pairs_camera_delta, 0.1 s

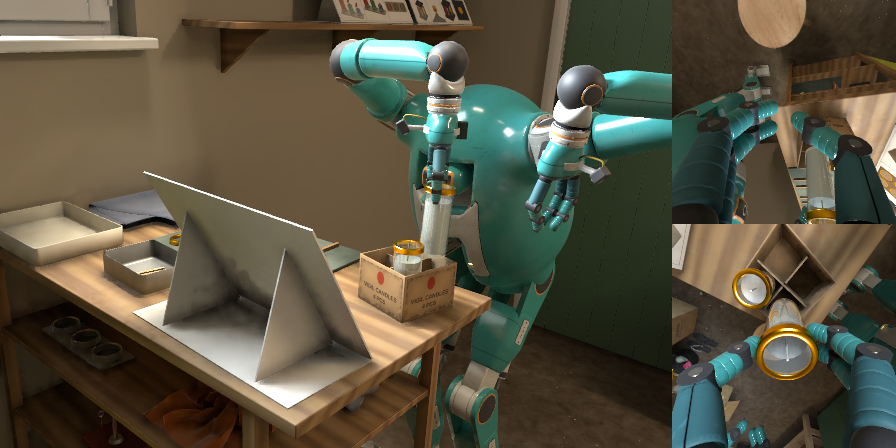R 188 -62 1180, -3 95 31, 16 -30 94, 45, tips 0 -30 145, 12 30 146, -12 34 147. L 362 -5 1091, -9 88 48, -82 21 -54, 12, tips 0 16 146, 12 -14 146, -12 -14 146. Base. Camera 546, 4 -95 -32

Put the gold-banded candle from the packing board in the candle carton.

R: position x=-3 y=+4 z=+2 rotation rx=+0.8 ry=+0.8 rz=-2.3 grip=-15 thumb thumb_x=+0 thumb_y=+14 thumb_z=-3 index index_x=+0 index_y=-11 index_z=-2 middle middle_x=+0 middle_y=-14 middle_z=-3 | L: position x=+0 y=+0 z=+0 grip=-1 thumb thumb_x=+0 thumb_y=+0 thumb_z=+0 index index_x=+0 index_y=+1 index_z=+0 middle middle_x=+0 middle_y=+0 middle_z=+0 | base forward=+0 left=+0 turn_left=+0.0
